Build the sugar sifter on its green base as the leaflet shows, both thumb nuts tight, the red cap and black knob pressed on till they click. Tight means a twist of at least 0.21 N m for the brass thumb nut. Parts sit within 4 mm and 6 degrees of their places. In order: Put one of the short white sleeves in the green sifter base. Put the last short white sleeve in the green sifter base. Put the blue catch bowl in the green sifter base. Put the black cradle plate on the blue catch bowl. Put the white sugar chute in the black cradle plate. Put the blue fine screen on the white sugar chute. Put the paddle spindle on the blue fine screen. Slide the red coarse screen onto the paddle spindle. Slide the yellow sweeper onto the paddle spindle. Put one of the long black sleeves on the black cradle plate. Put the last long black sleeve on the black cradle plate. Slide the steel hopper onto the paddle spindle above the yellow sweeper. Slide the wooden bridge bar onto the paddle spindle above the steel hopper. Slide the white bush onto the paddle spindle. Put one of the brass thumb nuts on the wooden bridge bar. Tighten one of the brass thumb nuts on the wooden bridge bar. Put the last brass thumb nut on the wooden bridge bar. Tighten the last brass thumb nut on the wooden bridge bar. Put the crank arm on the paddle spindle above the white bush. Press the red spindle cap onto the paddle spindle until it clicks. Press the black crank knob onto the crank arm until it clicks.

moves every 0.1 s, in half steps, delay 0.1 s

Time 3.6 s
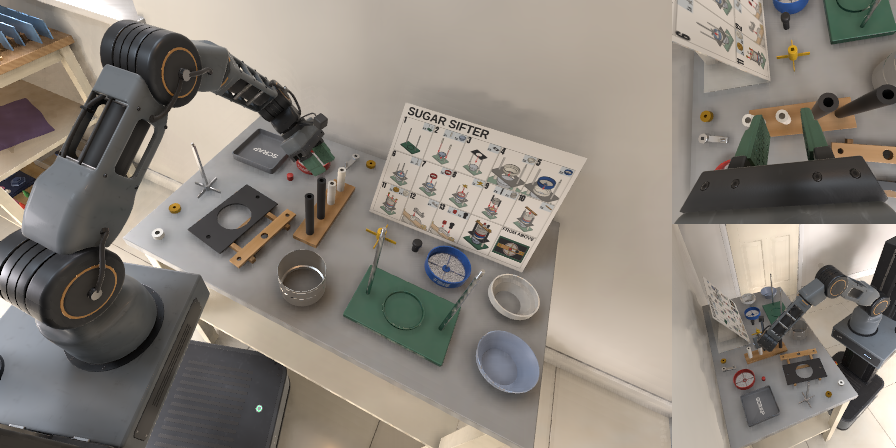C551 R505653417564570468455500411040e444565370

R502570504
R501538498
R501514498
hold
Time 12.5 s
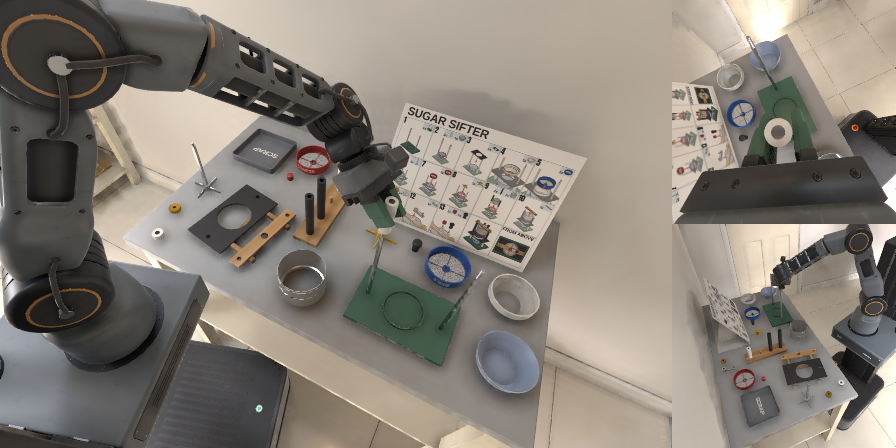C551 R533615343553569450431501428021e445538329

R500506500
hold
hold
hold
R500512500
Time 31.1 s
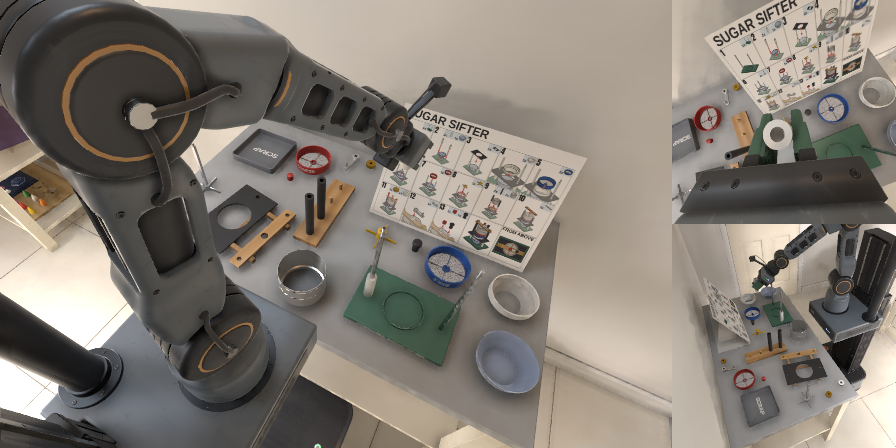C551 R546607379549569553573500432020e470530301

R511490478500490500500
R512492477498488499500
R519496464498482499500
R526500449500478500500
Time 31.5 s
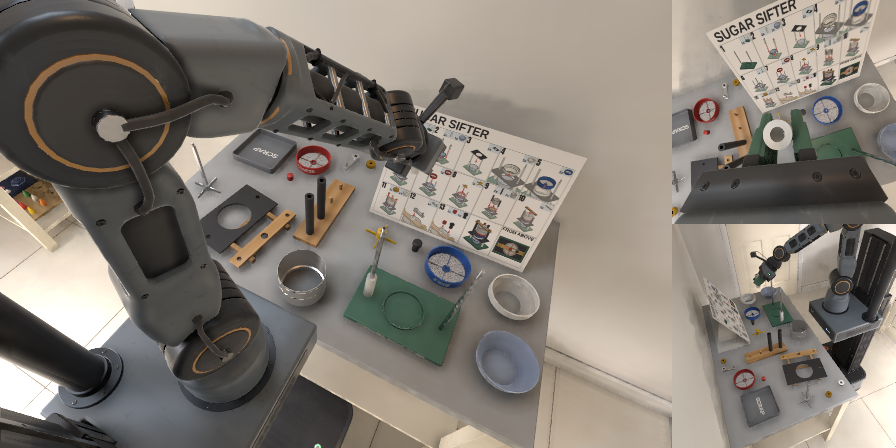C551 R548605373545570556579499438020e468530299

R529502442500474500500
R533508432500470500500
R541514418501464498500
R544516408501460498500
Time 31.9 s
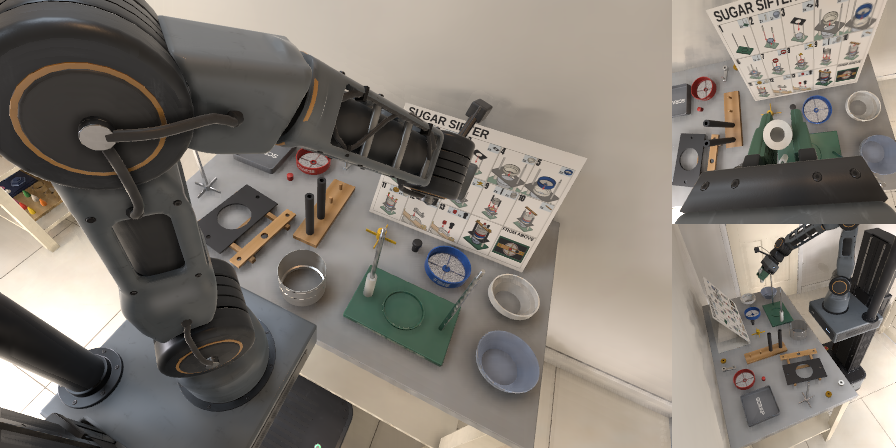C551 R555606359531569565590500457020e470530299

R545518406498460499500
R544518408497460500500
R544518408497460500500
R537516420498466499500
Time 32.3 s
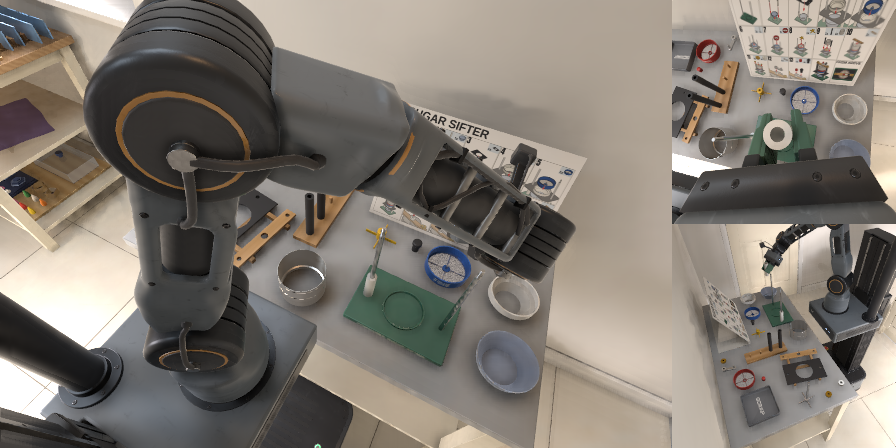C551 R565609338510569571599500486020e485532299

R526514442500476500500
R514508468499486502500
R506504489
hold
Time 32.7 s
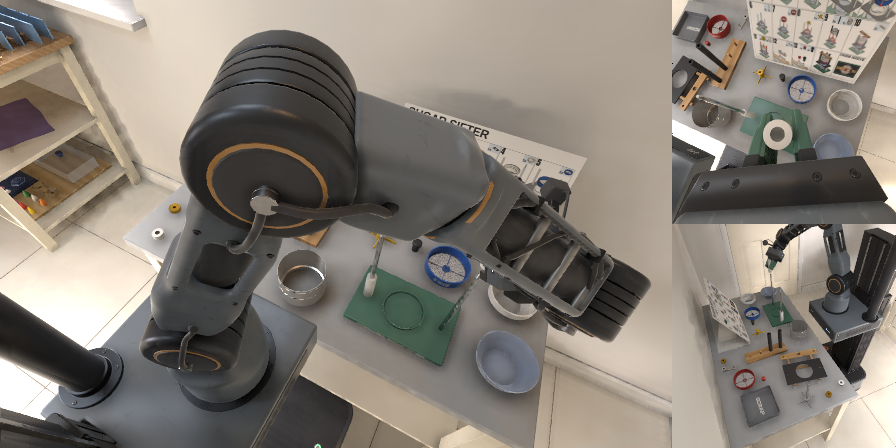C551 R570611327499569572600500502020e497537296

hold
hold
hold
R498502499
R498504499
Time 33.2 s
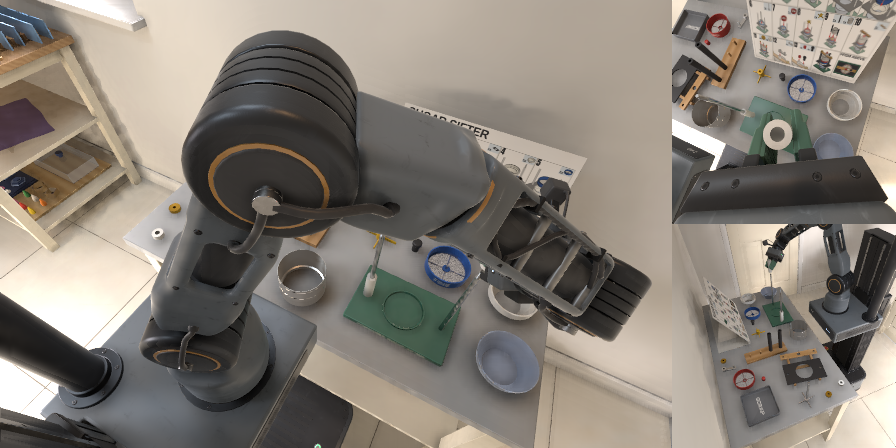C551 R570612327499570572600500502020e497537296

R498508499500500497500
R498510499
R498508499
R500508500
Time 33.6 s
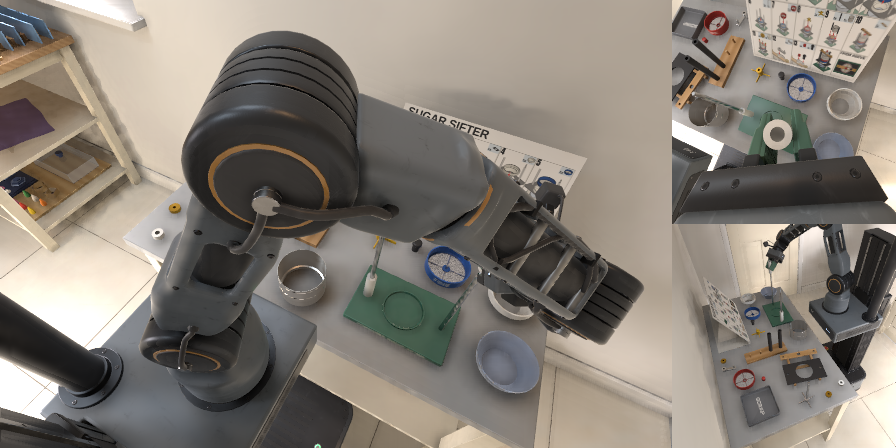C551 R570614327500570572600499502020e497537296

R500508500
R499508502
R500510500
R500510500
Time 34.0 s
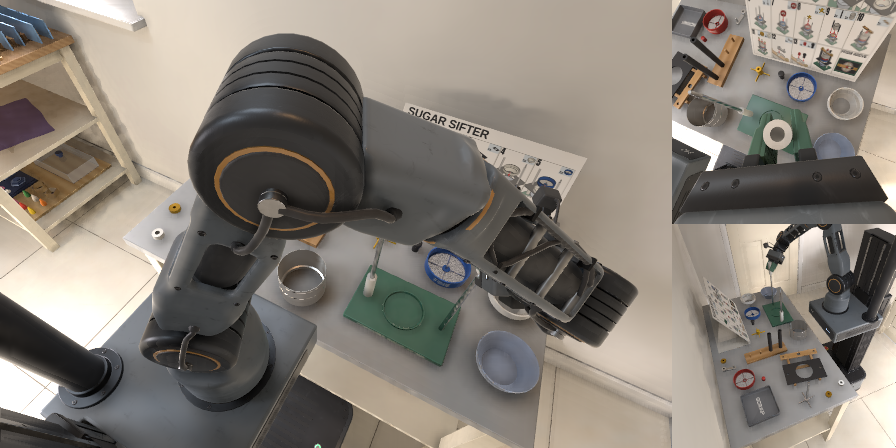C551 R570616327500570572600499502020e498537296

R500508500
hold
hold
R500512500
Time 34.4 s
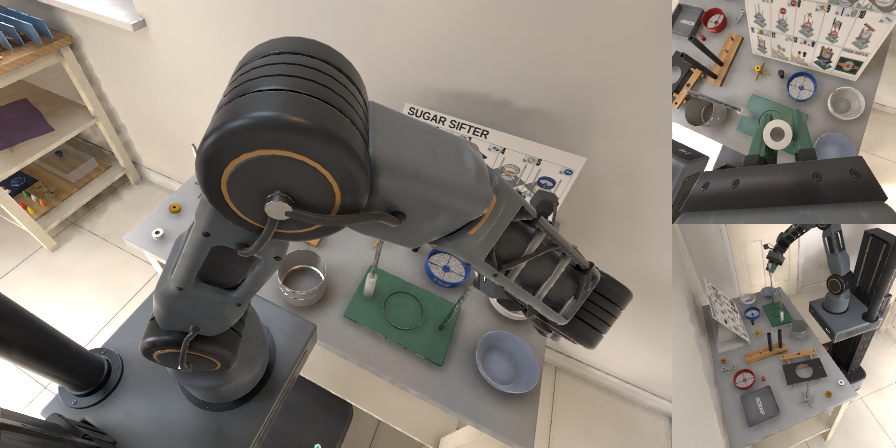C551 R570617327500570572600499502020e499537296

R500524500
R500534500
R500544500
R500562500
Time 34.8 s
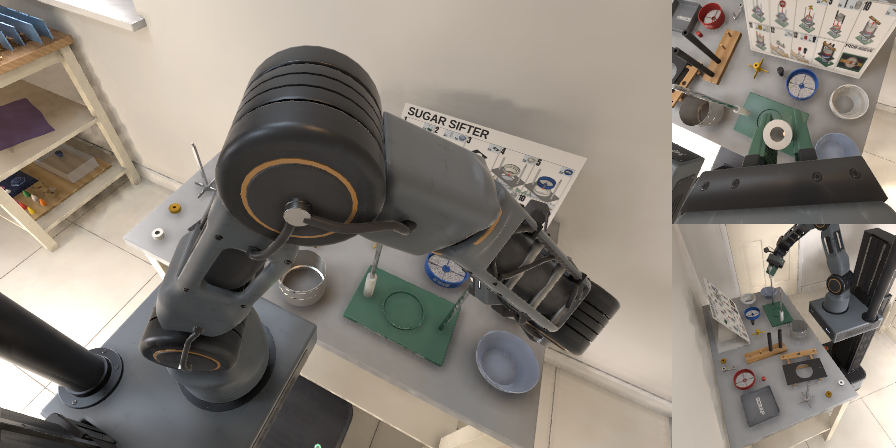C551 R570623327499570572600499502020e501538295

R500580500
R500590500
R500592500
R500592500
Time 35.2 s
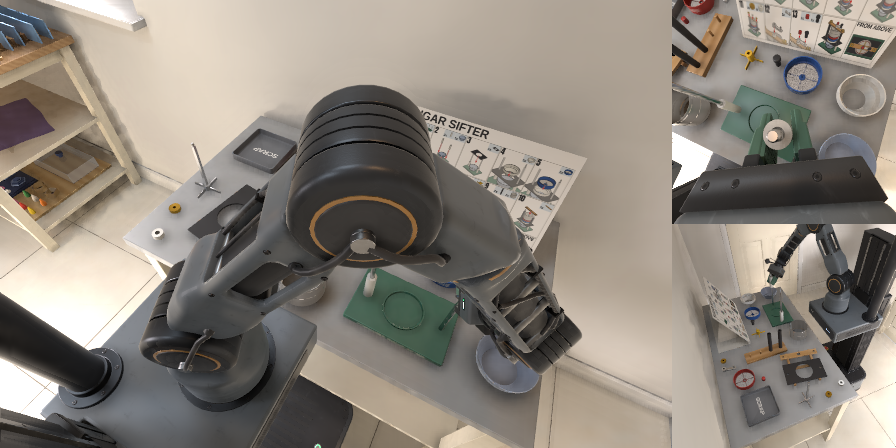C551 R570641327499569572600499502020e510544295

R500590500
R500588500
R498588499
R498584499
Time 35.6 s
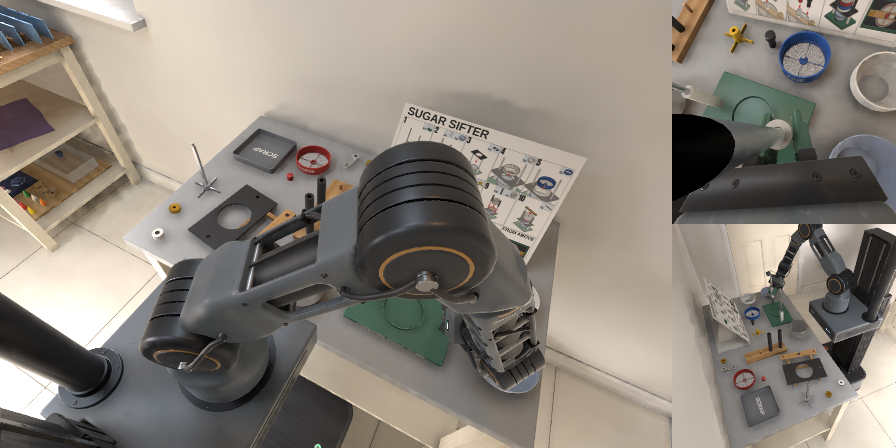C551 R570661327499569572600499502020e523554294

R500574500
R500552500
R498532499
R498516499
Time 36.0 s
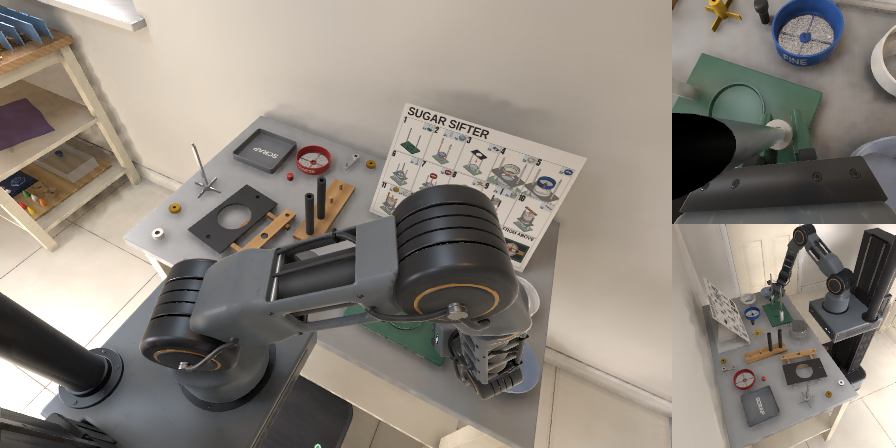C551 R570675327499570572600499502020e531565294

hold
hold
R500500500500500500500
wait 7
R500500500500500500514
hold
hold
hold
hold
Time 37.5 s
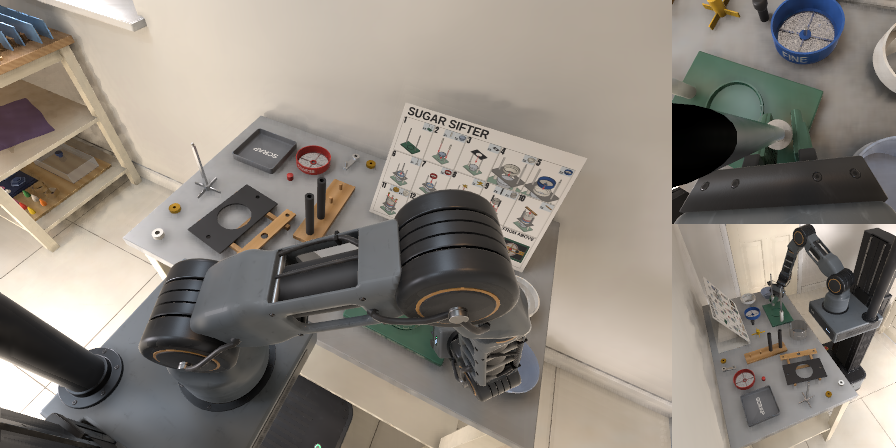C551 R570676327499569572600499502020e532566293

hold
R500496497
R499482482497500500500
R501470466
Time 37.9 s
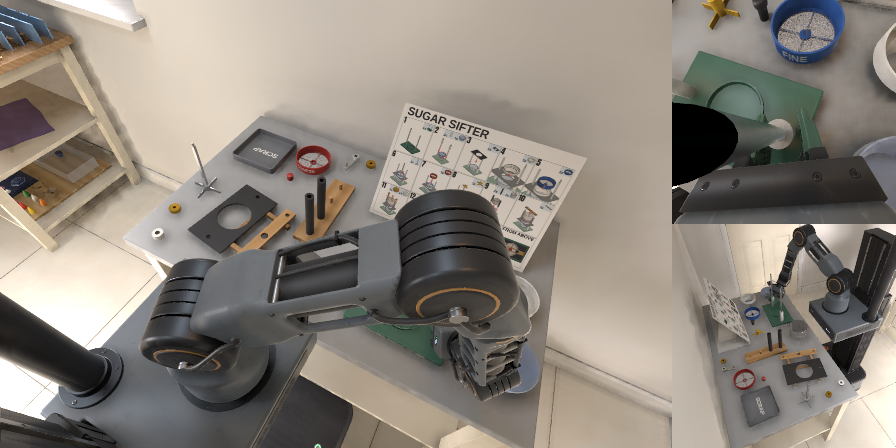C551 R570675326499569572600499502034e531565292

R509464454494500501500
R518468453492500501500
R523482462488502503500
R533494470479502504500
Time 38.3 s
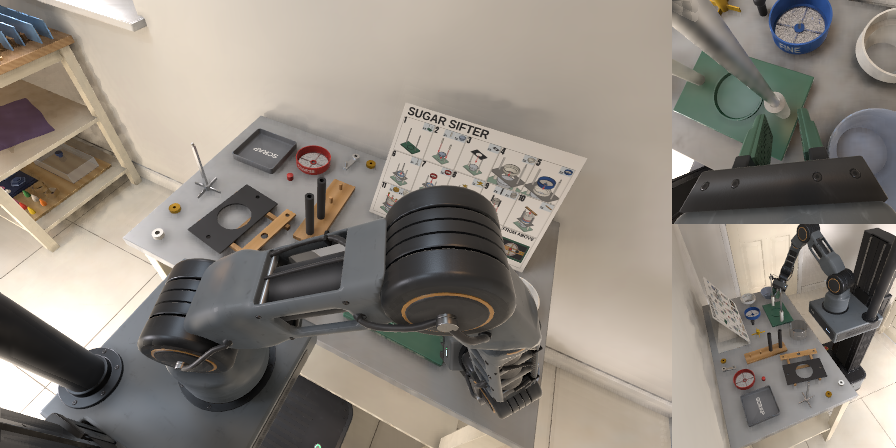C551 R573668316499573568600500502034e528561289

R556502469467504508500
R576502469459506512500
R593502470451508516500
R601500468447510518500
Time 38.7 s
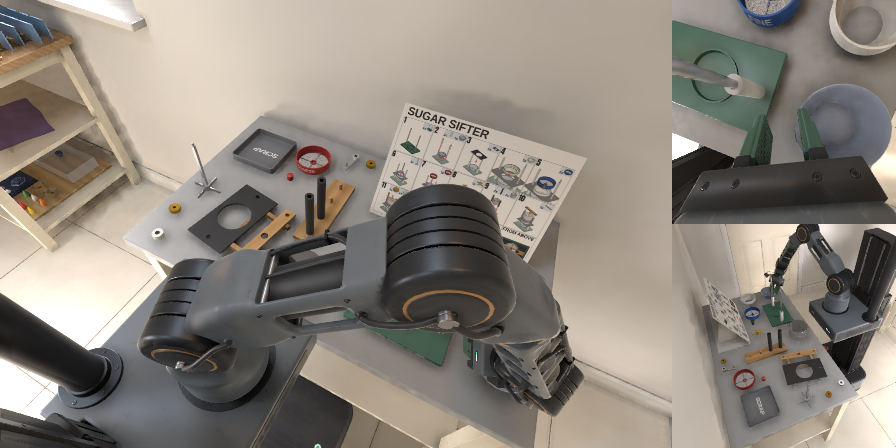C551 R584668310496586551600505498034e529563291

R599498472448512519500
R591498476454512518500
R573500482464510515500
R551500488472508511500
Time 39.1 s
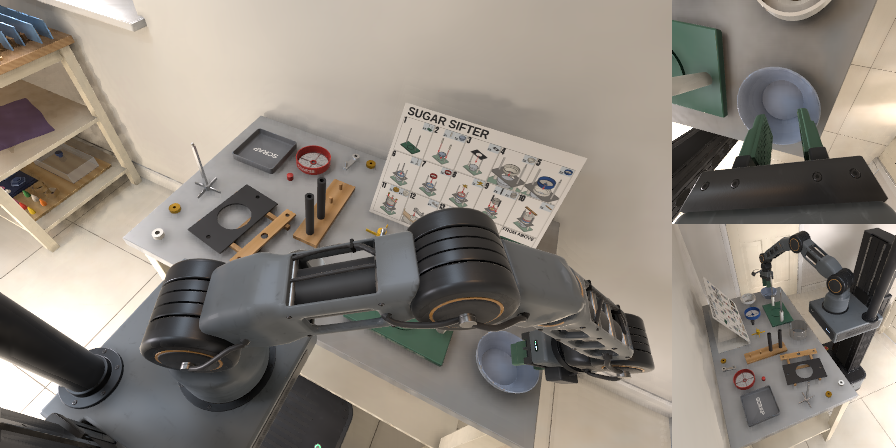C551 R605667304486598516598517486034e538578297

R526500495485504506500
R507500498496502502500
hold
R500500500
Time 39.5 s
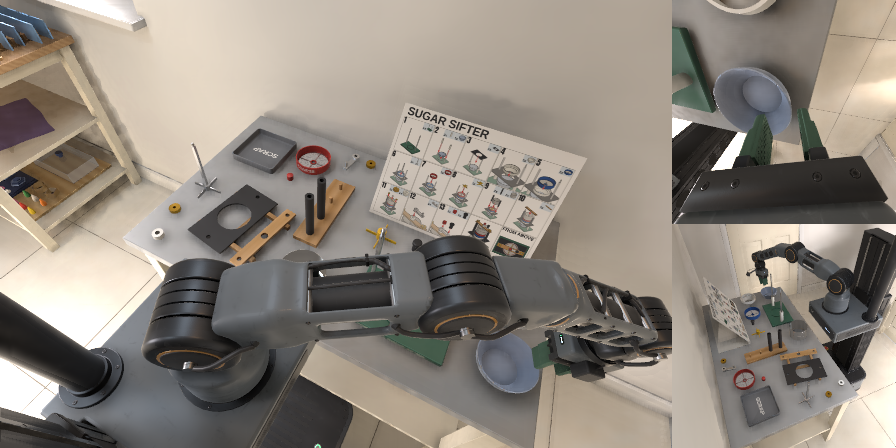C551 R612667302480598505596520479034e542590299

hold
R500504500500500500490
R499524502
R498546503
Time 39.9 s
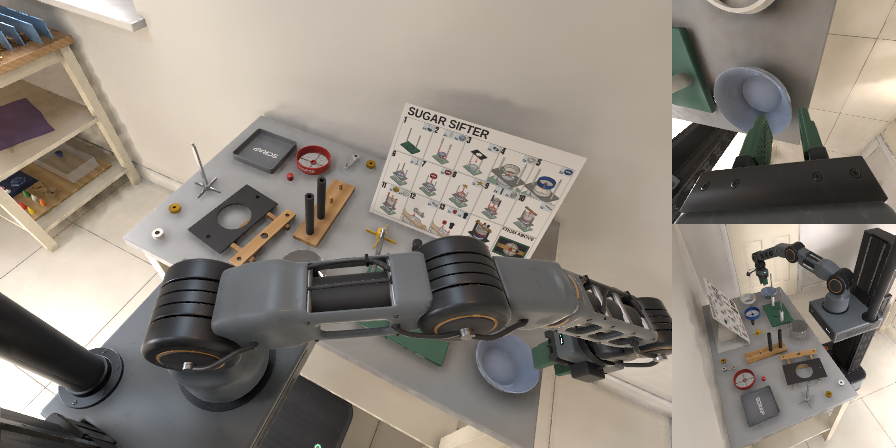C551 R612668302481598505596520479034e542590299

R499552502
R500544500
R500526500
hold
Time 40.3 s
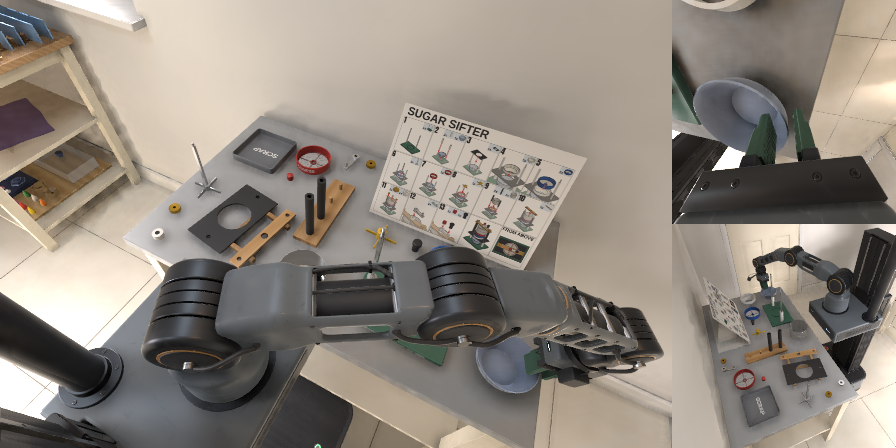C551 R612678302480598505596520479024e544597299

hold
R500500500
hold
hold
hold
R500500500500500500476
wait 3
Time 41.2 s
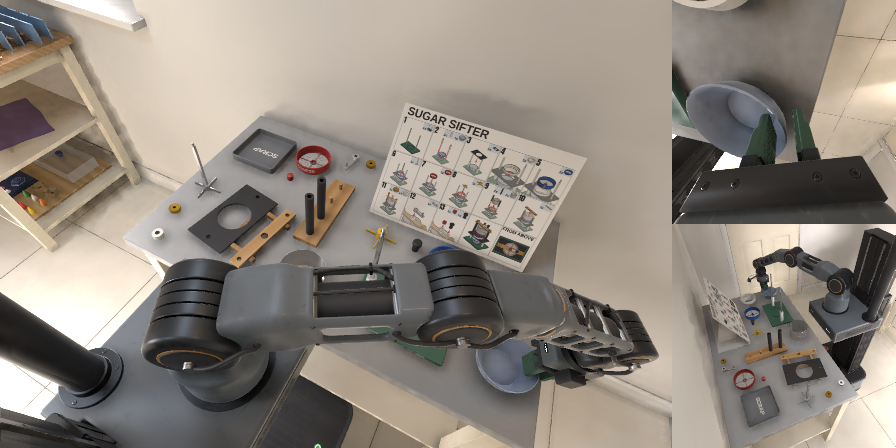C551 R612679302481598505596520479024e544597299

hold
hold
hold
R500502500
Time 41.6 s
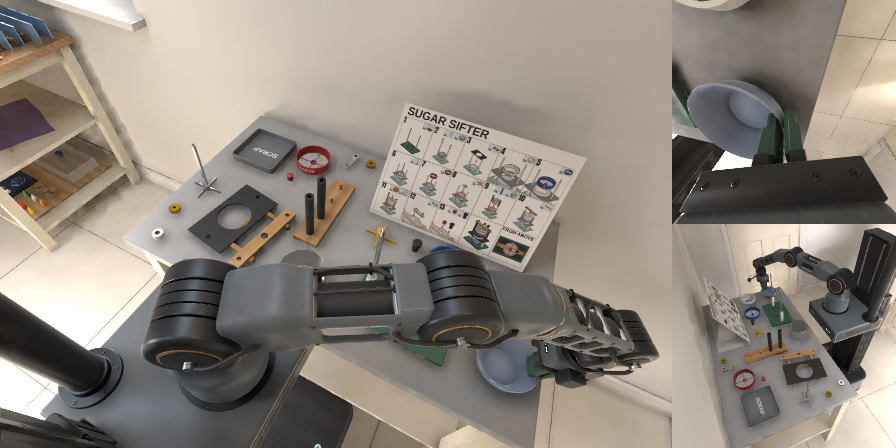C551 R612679302480598505596520479006e544597299

R499490502498500499500
R497468508
R492452527
R483452560
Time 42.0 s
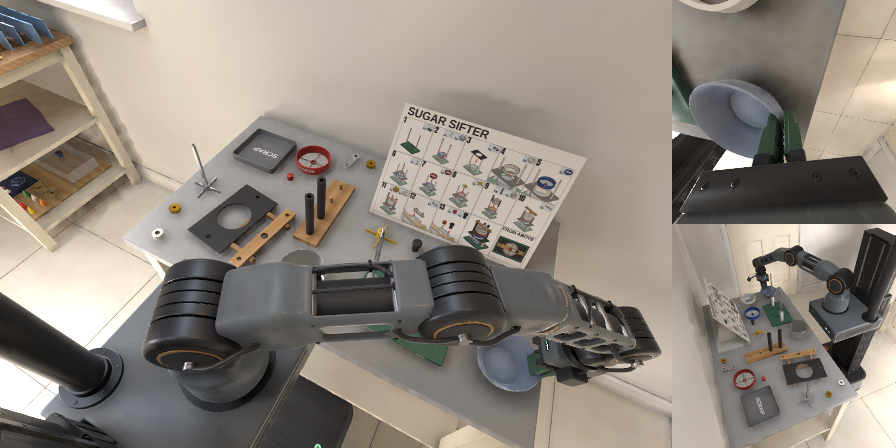C551 R611676303481598504596520479006e543594299

R474458585
R469460594
R470458597
R470458600
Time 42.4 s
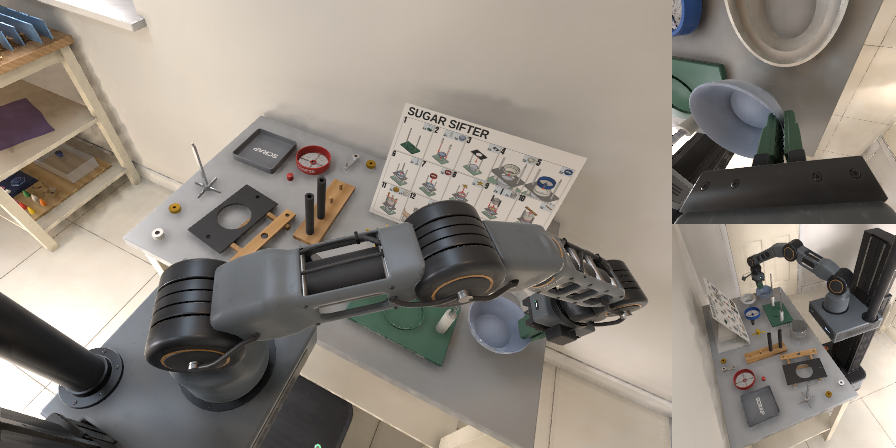C551 R606666320481598504596519479006e539583308

R466460599502496501500
R458464596502490501500
R445476586502480501500
R426492572500460500500
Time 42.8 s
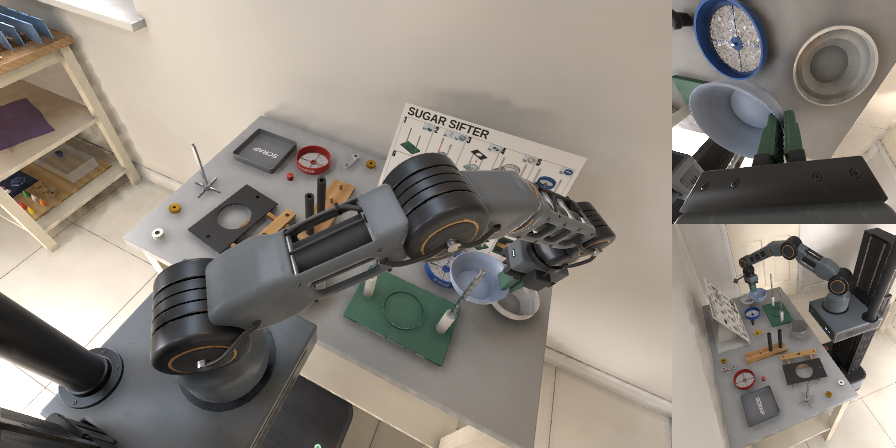C551 R597657344481598503597520485006e532573320

R411510546499442502500
R403528512499430502500
R405544486502424501500
R410550470500424500500
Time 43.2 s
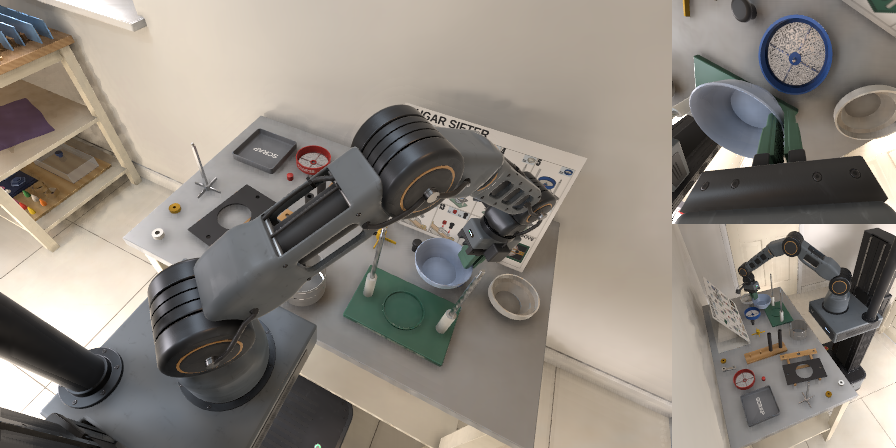C551 R577661351481598494593520530006e523562325

R422546467499432502500
R440536473499448502500
R462524481499466502500
R483510492
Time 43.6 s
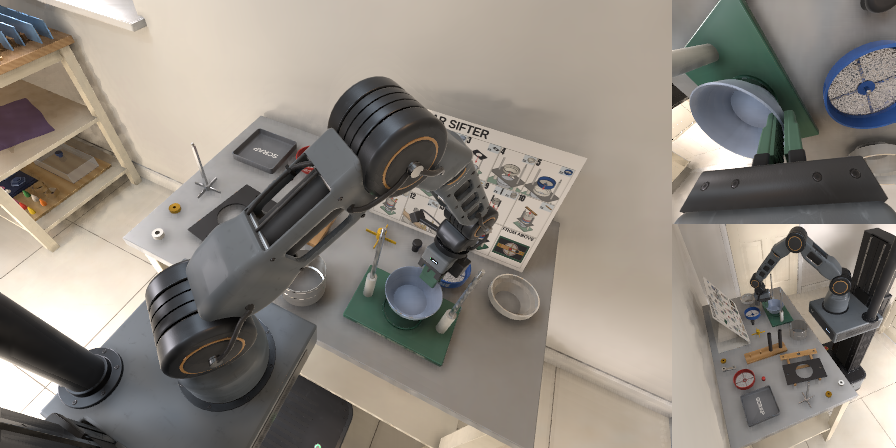C551 R563670346486598486572520567006e519559326

R496500499500498500500
R500498500
hold
R500502500499500502500
